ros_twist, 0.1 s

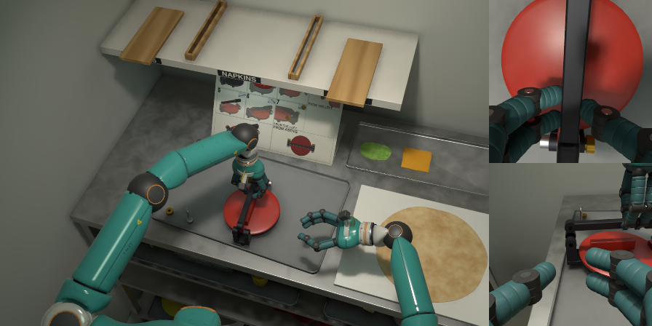R 500 -145 151, -6 96 -26, 100 6 0, 24, tips 0 -21 146, 12 20 146, -12 20 147. L 604 47 107, -1 -2 -100, -7 100 -1, 10, tips 0 14 145, 12 -13 146, -12 -13 146. Base. Camera -219 -333 1374, 56 27 -78, 34 -94 -7

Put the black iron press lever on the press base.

right_twist: {linear: {x: 0.000, y: 0.000, z: 0.000}, angular: {x: 0.00, y: 0.00, z: 0.00}}
right_gripper: {position: 0.024}
right_thumb: {thumb_x: 0.000, thumb_y: 0.000, thumb_z: 0.000}
right_index: {index_x: 0.000, index_y: 0.000, index_z: 0.000}
right_middle: {middle_x: 0.000, middle_y: 0.000, middle_z: 0.000}
left_twist: {linear: {x: -0.004, y: -0.001, z: -0.014}, angular: {x: 0.00, y: 0.00, z: 0.00}}
left_gripper: {position: 0.000}
left_thumb: {thumb_x: 0.000, thumb_y: 0.000, thumb_z: 0.000}
left_index: {index_x: 0.000, index_y: 0.000, index_z: 0.000}
left_middle: {middle_x: 0.000, middle_y: 0.000, middle_z: 0.000}
cmd_vel: {linear: {x: 0.000, y: 0.000}, angular: {z: 0.00}}
